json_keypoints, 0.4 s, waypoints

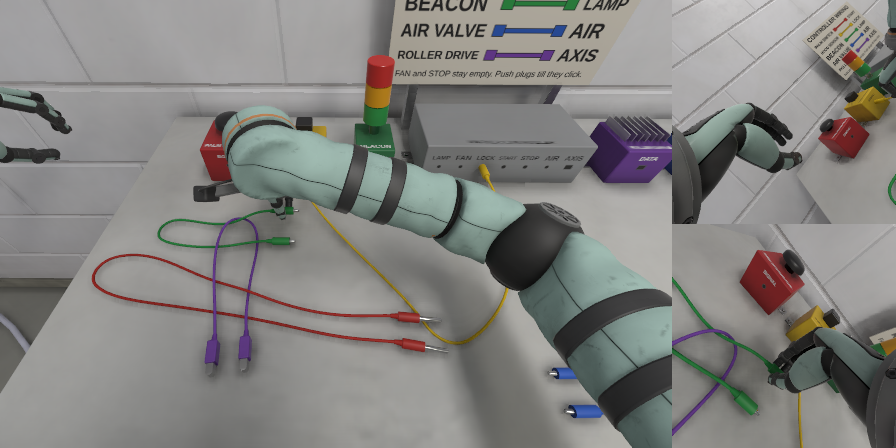R 566 90 41, 0 0 -100, 100 5 0, 8, tips 13 27 105, 17 48 105, 3 48 105. L 540 348 187, 58 -28 -77, -69 34 -64, 21, tips 13 -23 105, 18 -56 105, 4 -56 105. Base. Head 0 34. Camera 212 3 409, 66 0 -75, 0 -100 0
{"right": {"points": [566.8, 89.7, 161.3, 552.5, 88.9, 41.3, 580.5, 90.2, 41.3], "thumb": [12.6, 27.3, 104.8], "index": [17.4, 48.0, 105.4], "middle": [3.1, 48.0, 105.2]}, "left": {"points": [471.0, 381.3, 279.4, 526.2, 354.5, 174.3, 554.3, 340.6, 200.5], "thumb": [13.2, -22.5, 104.6], "index": [17.8, -55.8, 105.0], "middle": [3.6, -56.1, 105.3]}, "base": [0.0, 0.0, 0.000], "head": [0.000, 0.602]}

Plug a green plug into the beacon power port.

{"right": {"points": [573.5, 42.3, 178.0, 564.3, 38.0, 58.0, 582.0, 47.3, 58.0], "thumb": [14.3, 41.6, 100.3], "index": [17.0, 39.9, 102.5], "middle": [3.3, 44.3, 103.8]}, "left": {"points": [470.7, 380.4, 279.8, 525.8, 353.8, 174.6, 554.1, 339.8, 201.0], "thumb": [13.5, -22.0, 104.5], "index": [18.4, -56.6, 104.8], "middle": [3.5, -55.9, 104.8]}, "base": [-0.1, 0.0, 0.000], "head": [0.000, 0.600]}
